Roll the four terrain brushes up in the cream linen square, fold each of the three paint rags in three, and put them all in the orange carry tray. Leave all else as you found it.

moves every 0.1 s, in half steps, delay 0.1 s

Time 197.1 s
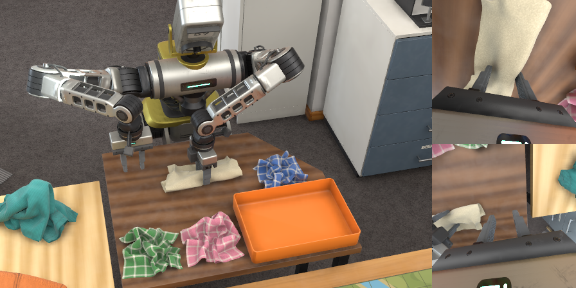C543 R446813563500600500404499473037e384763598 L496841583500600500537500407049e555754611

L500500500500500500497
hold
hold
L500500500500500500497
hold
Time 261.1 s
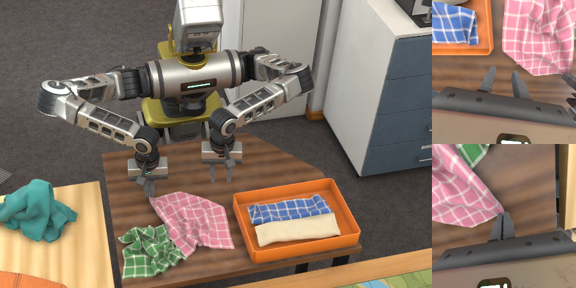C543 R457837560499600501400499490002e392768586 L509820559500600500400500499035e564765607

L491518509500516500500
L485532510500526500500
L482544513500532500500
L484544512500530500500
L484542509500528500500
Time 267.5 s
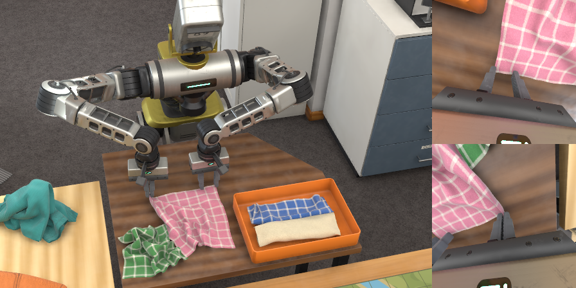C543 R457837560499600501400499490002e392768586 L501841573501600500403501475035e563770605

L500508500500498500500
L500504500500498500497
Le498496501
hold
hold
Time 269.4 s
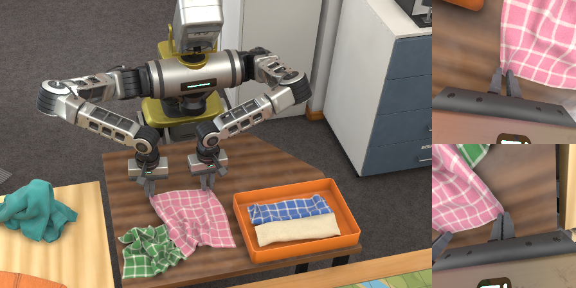C543 R457837560499600501400499490002e392768586 L500843573500600500404500473012e562770604

L497506500500500500500
L497506500502500499495
R500500500
L498506501
hold
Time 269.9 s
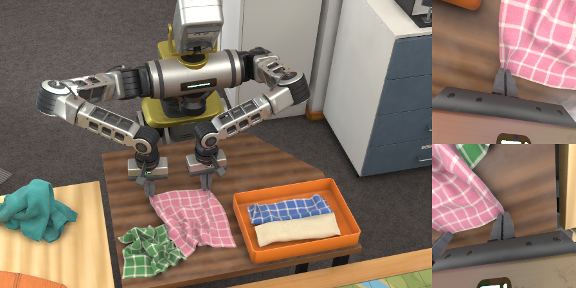C543 R457837560500600501400500491002e392768586 L499843572501600500404501473002e561770604

hold
L500504500
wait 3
R497498500500494500500 L500496500
R497494500500488500500 L500486500
R498484501500482500500 L499466498
R498474501500478500500 L500450497498500501500
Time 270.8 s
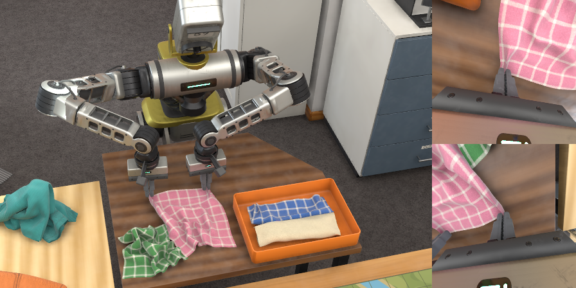C543 R457837560499600501401500487002e392768586 L499841572501600501404501473002e561770604

R498466501500482500500 L501440494
R500458500500490500500 L501434494
R503442498 L504428495
R506430498497498500500e506472513 L507422495497500500500
R509418496e512464514 L509416496
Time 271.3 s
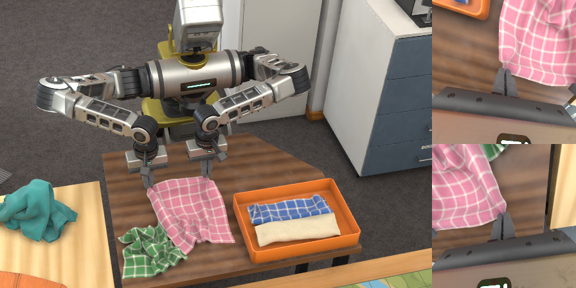C543 R457826560500600500403500474002e391766588 L499825571500600500404500473002e561764607

R511412495497500500500 L512414496496500498500
R515412494494500499500 L515418497494500499500e500462524
R519418496494500499500 L518424497494500499500e500464524
R523424498494500499500 L523428498496500498500
R529432499 L529432499496500498500
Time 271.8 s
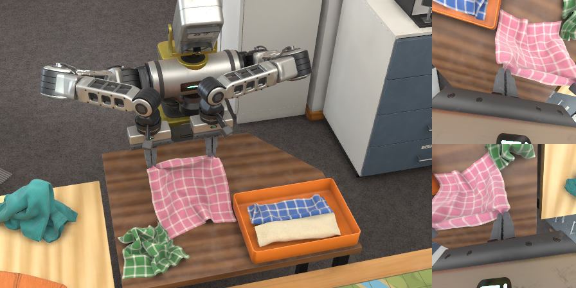C543 R460803559501600496404500474002e395757591 L502803570501600496404500473002e561754613

R539436500496500498500 L537436501494500499500
R550438502494500499500e546462502 L548438503494500499500
R555448505494500499500e551462503 L558446506496500498500
R559460507496500498500e552470500 L559458507496500498500
R559476507e549480497 L557476509
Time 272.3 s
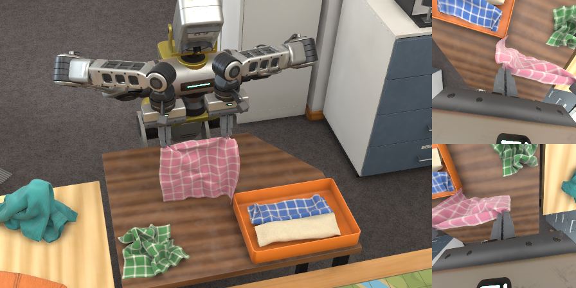C543 R472786559501600492404499474002e407748592 L514785571502600491404500473002e567749620

R557488509e550484494 L557488509
R559496510e550488494 L559496507
R560500509e551490496 L560498509
R561500511e554490496 L562500512
R564500511 L562500512
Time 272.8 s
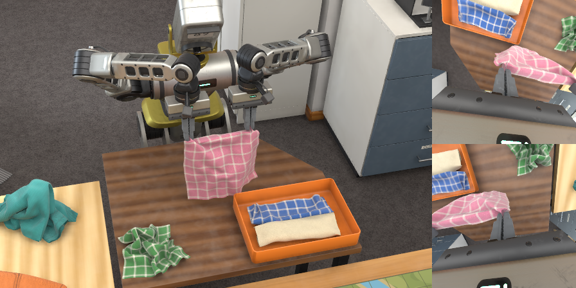C543 R488782561502600491404500474002e421743591 L530782573503599490404500474002e578750626

R565500513500500500500 L565500513
R566500514 L568500513502500499500e539510531
R569500515 L569500515503500500500e533500540
R568500516503500500500 L566498514e530498540
R554500511 L552498512e525504529
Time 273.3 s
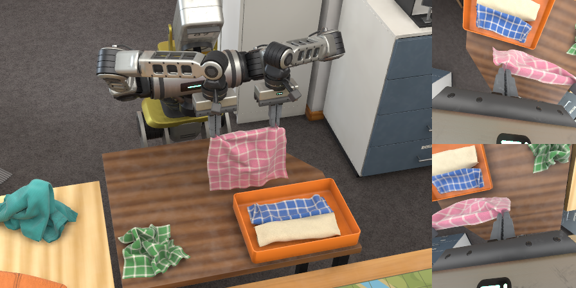C543 R506782565502600491403499474002e437742590 L548782577503600491404500474002e589752635

R537500508 L537500508502500499500e517506517
R518500505 L518500505
hold
hold
hold
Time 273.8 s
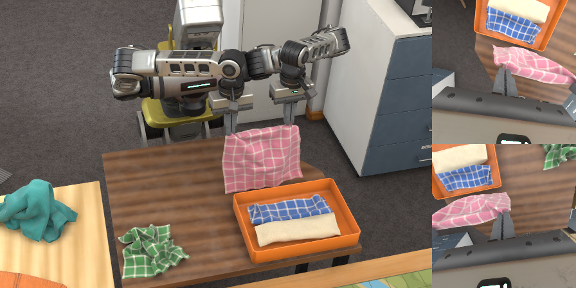C543 R514782567502600492404499474002e446742591 L556782579503600492404500474002e593753639

hold
hold
hold
hold
hold
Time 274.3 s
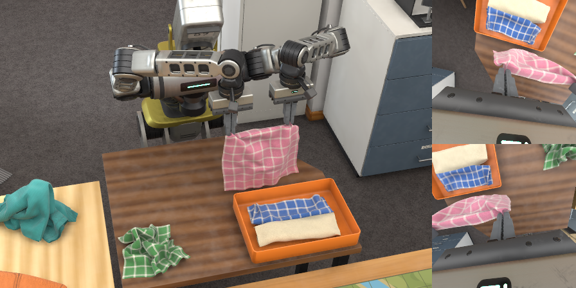C543 R514782567502600492404500474002e446742591 L556782579503600492404500474002e593753639

hold
hold
hold
hold
hold
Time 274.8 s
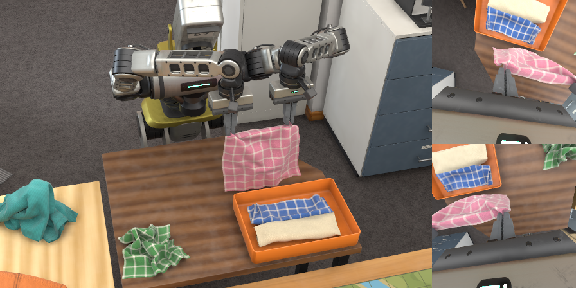C543 R514782567502600492404499474002e446742591 L556782579503600492404500474002e593753639

hold
hold
hold
hold
hold
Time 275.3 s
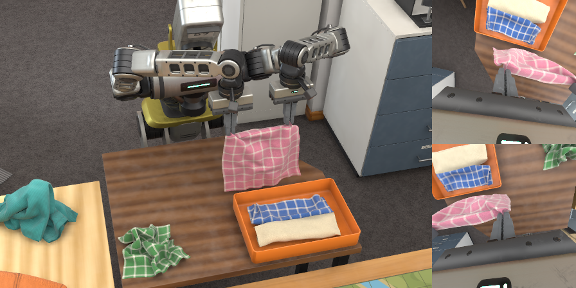C543 R514782567502600492404499474002e446742591 L556782579503600492404500474002e593753639

hold
hold
hold
hold
hold
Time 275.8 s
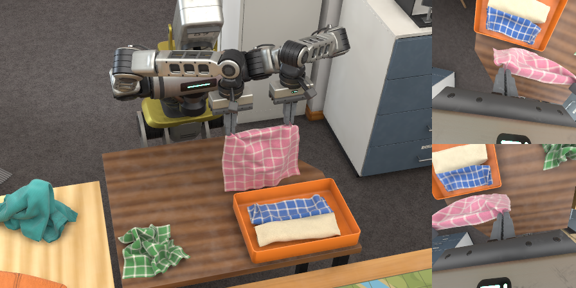C543 R514782567502600492404499474002e446742591 L556782579503600492404500474002e593753639

hold
hold
R500506497 L502506496
R501512494 L503512493501500502500
R501520494503500500500 L501520494
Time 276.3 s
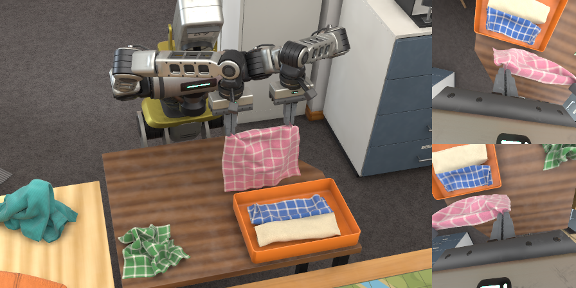C543 R514783567502600492404499474002e446742591 L556782578503600492404500474002e593753639

R500526497506500501500 L499526498503500500500
R497530507 L499530508504500502500
R495530518503500500500 L495530518504500502500
R492526530503500500500 L492526530503500500500
R491524536503500500500 L491524536503500500500
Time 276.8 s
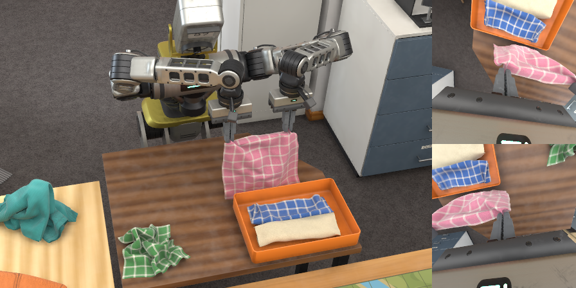C543 R514790569501600496403500474002e444744588 L556790581501600495404500473002e595756639

R489522540503500500500e482492505 L489524537504500502500
R489524540506500501500e485492506 L490524539506500501500
R489526537506500501500 L490526539506500501500
R491528536506500501500 L489528537506500501500
R491530536 L490532534e512506516
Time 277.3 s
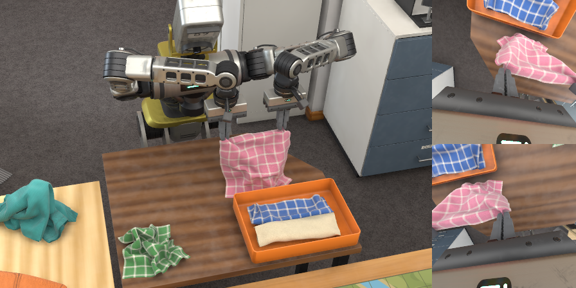C543 R511797579500600499403500474002e440743589 L553796591501600499404500474002e599759643

R490532534503500500500 L491532533503500500500
R490532531 L493532532
R494532529 L492532530
R494526523 L493526522
R496516515 L495518513
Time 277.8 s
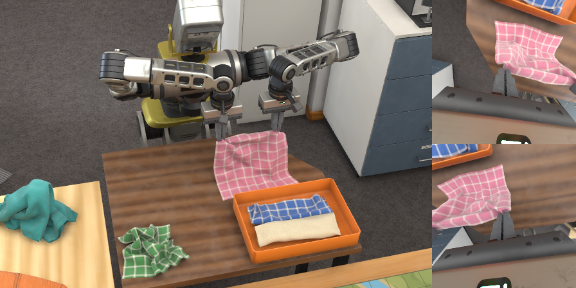C543 R509805588500600501403500474002e437744588 L551805599500600500404500474002e603762647

R497508507
L501502502
hold
L500500500
hold
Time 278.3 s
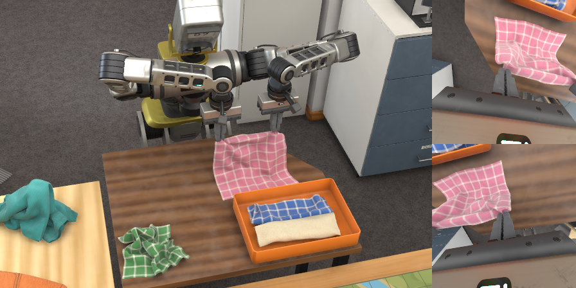C543 R508807589500600501403500474002e437744588 L550807601500600500404500473002e604763648

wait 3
R501506494 L502506496
R503514490 L505514489
R507526483 L506524481
R509532474 L509530474
R511534470e515514490 L511532470
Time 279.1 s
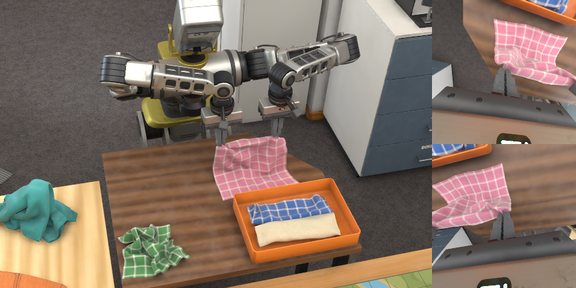C543 R509811586500600501403500474002e438745587 L551811598500600500404500474002e604764646

R510530469 L511532470
R510528469 L510530469e498506487
R511526468 L510526466e495502486
R510526466 L512524465
R512526465 L512524465
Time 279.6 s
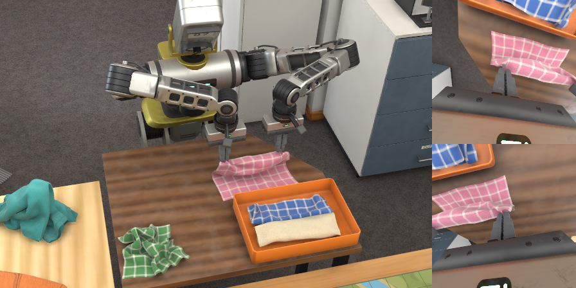C543 R512819578500600501403500474002e441750583 L554819589500600501404500474002e603766642

R512524465 L511524463498502501500
R511522463500502500500 L511522460
R511520463 L511520460
R511520463 L511518460500502500500
R508514470 L510514469
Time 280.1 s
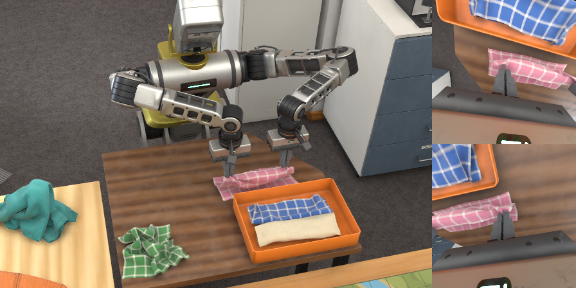C543 R515825568500600501403500475002e445756579 L557825579500600500403500474002e602770637

R506508481 L508508480
R503502490 L503502490
hold
hold
R500500500500502500500 L500500500
hold
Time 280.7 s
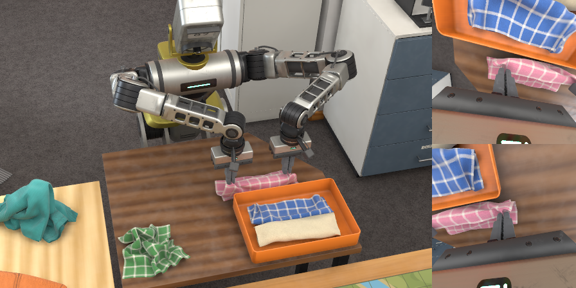C543 R516827564500600501403500475002e447758578 L559826575500600500403500475002e601771634

hold
R501506504 L498506504
R500514510e502494503 L499514508
R497522517 L497522517
R496526522500498500500 L496526522
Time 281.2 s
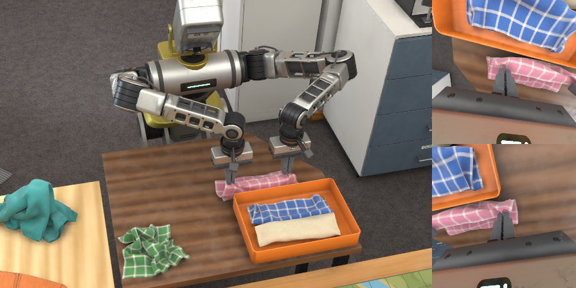C543 R516828565499600501403500476002e447758578 L559828576500600500403500475002e601771634

R494528523 L494528526
R494524526 L495526528500498500500
R494520529 L493522532e509500516
R491518533500498500500 L493518535
R493514535 L494514536
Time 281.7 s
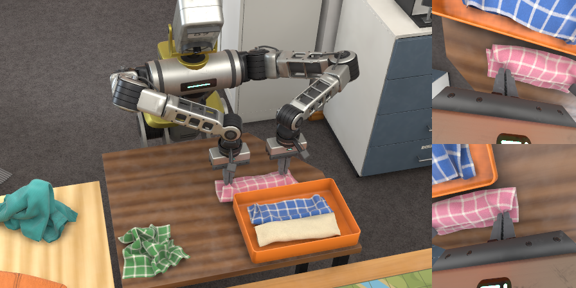C543 R515835572499600501403500475002e447758578 L557835583500600500403500474002e604773638

R493514532 L494514533502498499500
R498516521 L493516522
R501520512 L492520510
R505522507 L495522503
R504520502 L496520501
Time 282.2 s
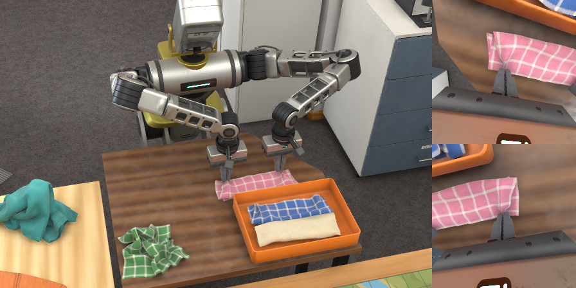C543 R514839578499600501403500474002e447758578 L555839590501600500404501473002e606775640

R503514500 L496514498
R503510500 L499510498
hold
hold
hold
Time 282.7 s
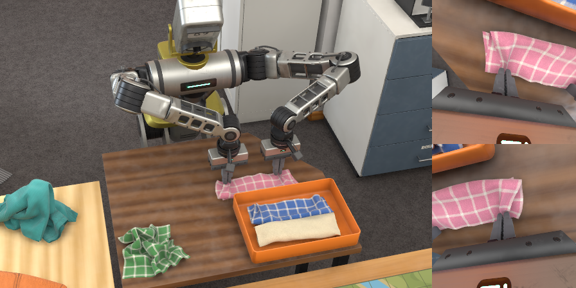C543 R514842579499600501403500474002e448759578 L554842590500600500404500473002e605776639

hold
R497504500500500500510 L503502500500500500510
R494504499500500500512 L506502501500500500512
R492504499 L507502503
R490504497500500500507 L507502503500500500507
R490504497 L508502501
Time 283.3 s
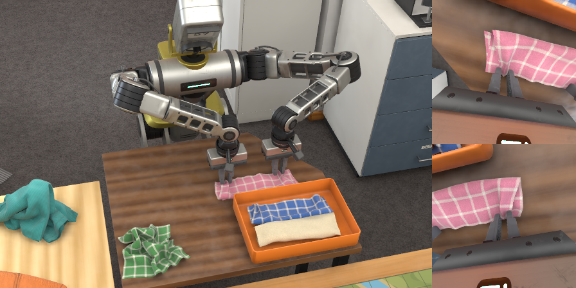C543 R513842579500600500403500474020e448759578 L555842590500600500404500473021e606776640

R490504497501500502506 L508502501500500500506
R489504498 L508502501
R489504498501500502507 L507502503500500500506
R488504496 L508502501
R490504497 L508502501
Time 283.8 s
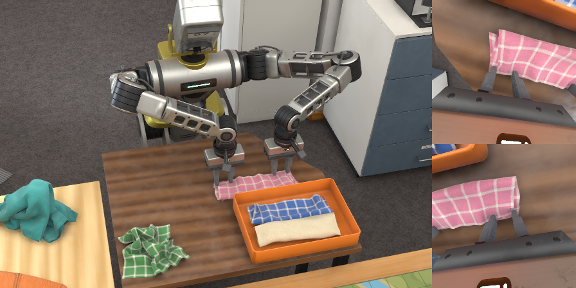C543 R512842578500600501404500474033e446759577 L557842590500600500404500474033e607777642

R493504497
hold
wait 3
R496506498 L500504500
R497506500500500500495 L500506500502500499495
R500508500 L497504500
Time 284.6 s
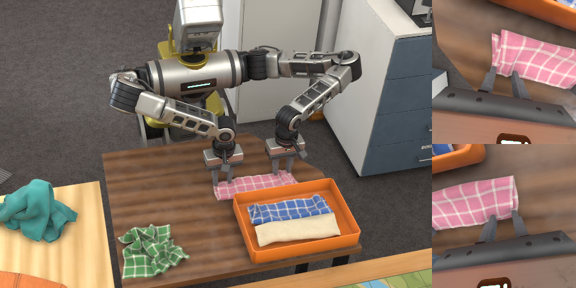C543 R511842578500600501404500474033e445759577 L558842591500600500404500474033e607777642

R503508500501500502494 L497506500500500500490
R504506502 L496506498
R506506501500500500494 L494506499501500502495
R506506501 L494506499
R506506501502500499495 L494506499502500499495
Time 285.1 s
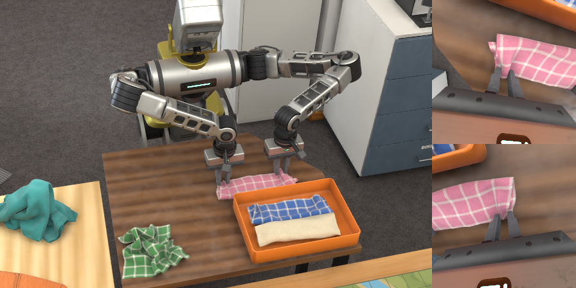C543 R512842578499600500403499474016e446759577 L557842590500600500404500473017e607777642

R507506503 L494506499
R506506501500500500496 L494506499500500500496
R506506501 L494506499
R506506501501500502495 L494506499
R507506503 L493506497
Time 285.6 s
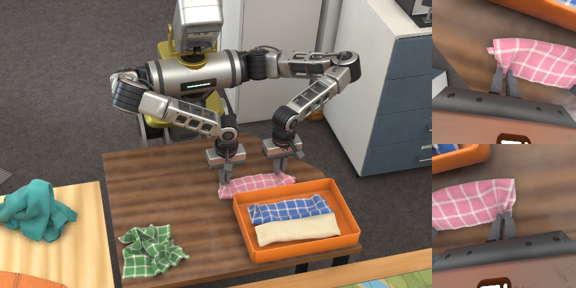C543 R513842578500600500403500474002e447759577 L556842590501600499404500473009e606777640

hold
R503506500502500499500 L496506498
L497506500
hold
hold
R497504500500498500510
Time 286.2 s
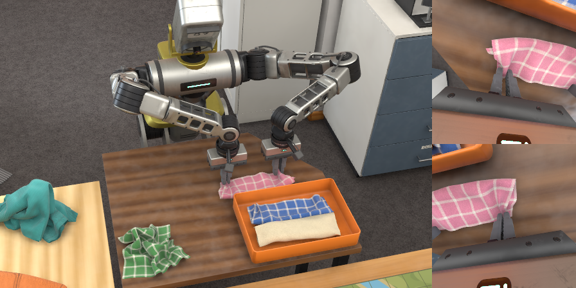C543 R514842578499600500403499474002e448760577 L555842590501600500404500473009e606776640

R494502499499498498516
R492502499
R490502497
R490494497502500499500
R493488497502500496516
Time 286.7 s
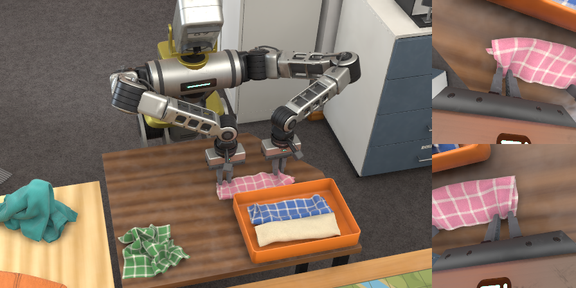C543 R512842578500600500404500473018e446759577 L555842590501600500404500473009e606776640

R497488500501500494500
R497494500502500496500
R497502500
R500510500
R500512500
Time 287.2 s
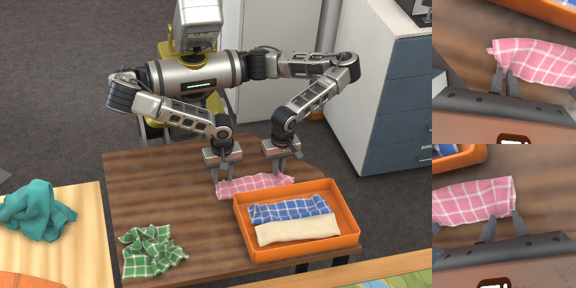C543 R511840578503600502404504473034e442759577 L555842590501600500404500473009e606776640

R500510500
R500506500
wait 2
R500502500
R500504500
R502506499500500500494
R503506500
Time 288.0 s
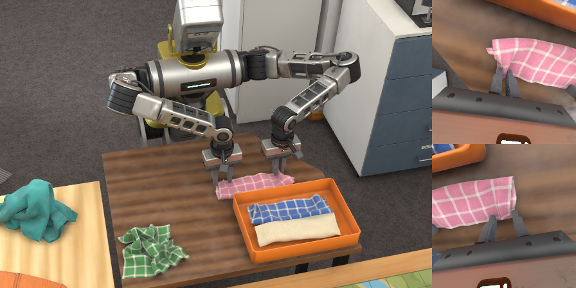C543 R511842578503600501404503473034e443760576 L555842590501600500404500473009e606776640

R504506502500500500495
R507506503
R507506503502500499494
R506506501
R506506501500500500494
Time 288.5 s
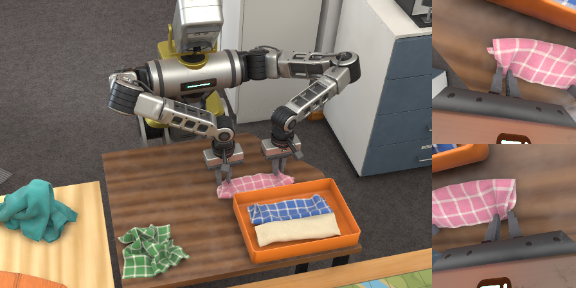C543 R512842578503600501404503473017e444760577 L555842590501600499404500473009e606776640

R507506503
R507506503500500500496
R506504501502500499500
R506506501502500499495
R507506503502500499495
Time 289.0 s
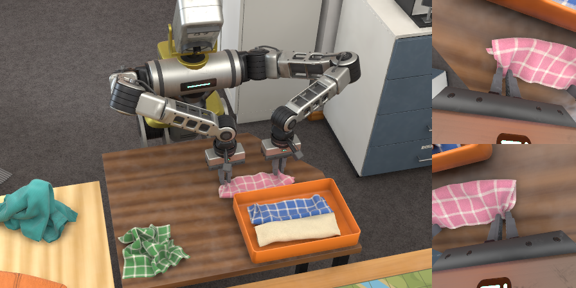C543 R513842579503600501404503473009e445760577 L555842590501600499404500473009e606776640

R507506503
hold
R503504500
hold
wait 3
R497504500500500500507
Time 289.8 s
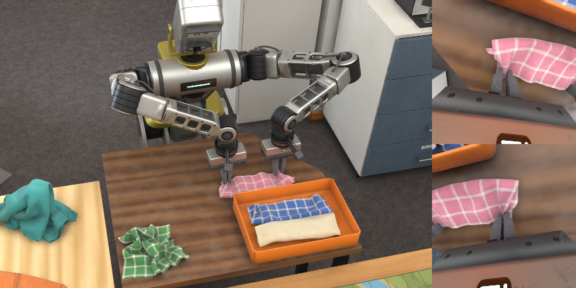C543 R514842579504600501404504473003e446760577 L555842590501600500404500473009e606776640

R493504500501500502515
R490502497
R490504497500500500508
R490504497
R490504497500500500508
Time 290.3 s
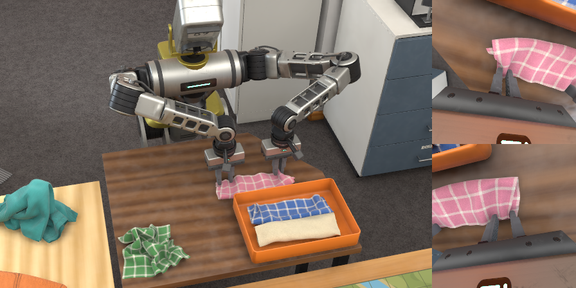C543 R513842579504600501404504473025e444760577 L555842590501600500404500473009e606776640

R489504495
R489504495
R493504497500500503500
R497504500499500506500
R499504498499500506500
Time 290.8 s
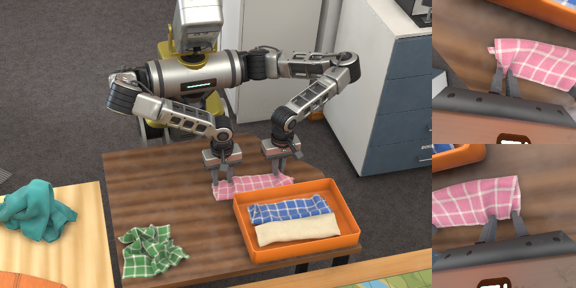C543 R511842578503600501404503473033e443760576 L555842590500600499404500473009e606776640

R497502500499500506500
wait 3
R500504500
hold
R500506500
hold
R500506500501500502495
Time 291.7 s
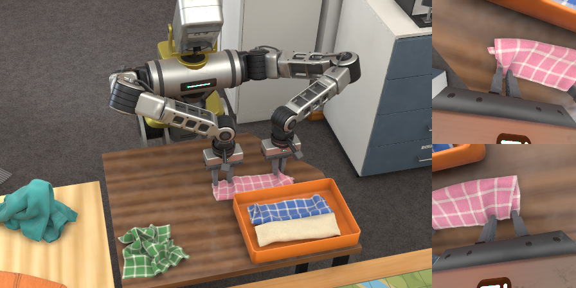C543 R511842578500600500404500473033e445760577 L555842590500600499404500473009e606776640

R503506500
R506506501500500500494
R506506501
R506506501500500500494
R507506503
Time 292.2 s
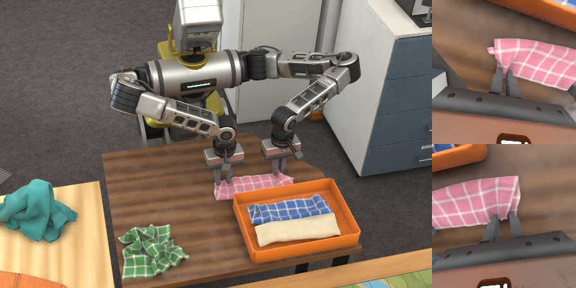C543 R512842578500600500404500473017e445760577 L555842590501600499404500473009e606776640

R507506503501500502494
R507506503
R506506501502500499497
R507508503
R507508503500500500495
